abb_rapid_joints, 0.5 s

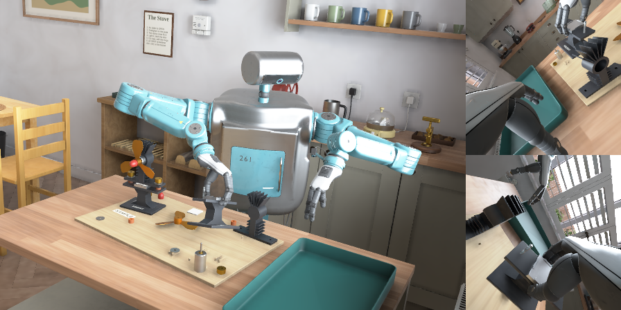R joints 127 44 -115 120 52 -37 36, 565 -99 153, 44 -4 -90, 50 84 21, 46, tips 15 16 124, 21 76 125, 4 77 125. L joints 84 60 -62 127 66 -76 40, 500 201 131, 0 0 -100, -91 42 0, 96, tips 15 12 123, 21 -106 124, 4 -106 125. Torso joints 201. Base. Camera 1917 53 707, -95 -8 -29, -10 99 7
T_ROB_R: MoveAbsJ [126.9,44.0,-115.4,119.7,51.8,-37.2,36.2], vmax, fine, tool0;
T_ROB_R: g_MoveTo 45.9;
T_ROB_R: Set_thumb [14.8,15.7,124.3];
T_ROB_R: Set_index [20.6,76.4,125.2];
T_ROB_R: Set_middle [3.8,76.7,125.3];
T_ROB_L: MoveAbsJ [84.5,60.1,-62.0,126.7,66.3,-75.7,39.6], vmax, fine, tool0;
T_ROB_L: g_MoveTo 96.0;
T_ROB_L: Set_thumb [15.1,12.0,123.1];
T_ROB_L: Set_index [21.2,-105.6,124.2];
T_ROB_L: Set_middle [4.1,-106.2,125.3];
Set_torso [200.7];
Set_base [0.0,0.0,0.0];

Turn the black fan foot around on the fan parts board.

T_ROB_R: MoveAbsJ [132.3,43.7,-121.2,116.3,68.6,-27.8,15.8], vmax, fine, tool0;
T_ROB_R: g_MoveTo 31.3;
T_ROB_R: Set_thumb [16.6,47.5,115.5];
T_ROB_R: Set_index [20.1,55.7,120.4];
T_ROB_R: Set_middle [4.1,64.3,121.9];
T_ROB_L: MoveAbsJ [84.3,60.1,-62.1,126.7,66.2,-75.7,39.6], vmax, fine, tool0;
Set_base [-0.1,0.0,0.0];
